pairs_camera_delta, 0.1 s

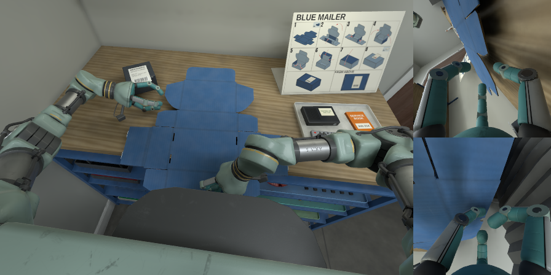R 35 167 585, -35 55 76, -38 65 -65, 10, tips 0 0 146, 17 9 108, -17 10 108. L -182 -139 709, 93 17 32, -36 56 74, 48, tips 0 32 147, 28 -16 147, -28 -16 147. Base. Head 7 55. Camera 1430, 0 -57 -82

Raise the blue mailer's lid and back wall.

R: position x=+0 y=+0 z=+0 grip=+1 thumb thumb_x=+0 thumb_y=-1 thumb_z=+1 index index_x=+0 index_y=+0 index_z=+0 middle middle_x=+0 middle_y=+0 middle_z=+0 | L: position x=+17 y=+3 z=+2 rotation rx=-1.1 ry=-0.2 rz=-0.4 grip=-1 thumb thumb_x=+0 thumb_y=+0 thumb_z=+0 index index_x=+0 index_y=+0 index_z=-1 middle middle_x=+0 middle_y=+0 middle_z=+0 | base forward=+0 left=+0 turn_left=+0.0 | head pan=+0.1 tilt=-0.1
